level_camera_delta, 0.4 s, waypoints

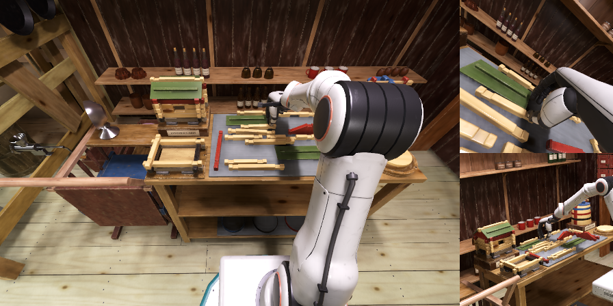R 201 578 749, 0 98 18, 0 -18 98, 27, tips 21 42 177, 34 91 178, 9 90 178, -14 57 94, -30 55 85. Base. Camera 634, 0 74 67, 100 0 0

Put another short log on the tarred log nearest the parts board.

R552500500500500500499t500501500r500500499l500500500 B500500500
